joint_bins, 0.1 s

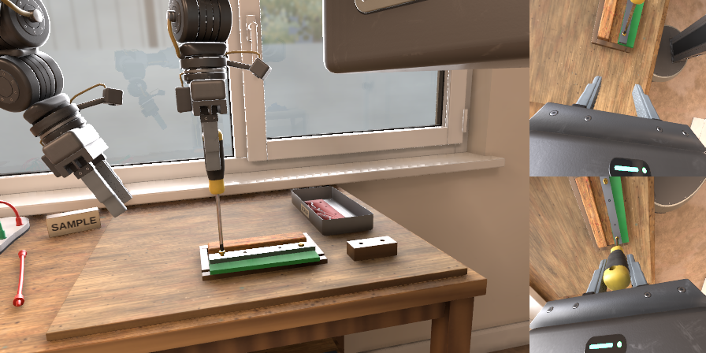R joints 100 -15 -110 73 -72 15 -71, 500 81 941, 0 0 -100, -94 35 0, 33. L joints 86 36 -103 79 -63 26 26, 553 216 890, -17 -45 -88, -94 35 0, 56. Torso joints 751. Camera -41 326 1048, 82 -52 -23, -54 -84 -5

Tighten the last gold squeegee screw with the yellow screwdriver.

128 128 128 128 128 128 169 3 128 128 128 128 128 128 128 129 128
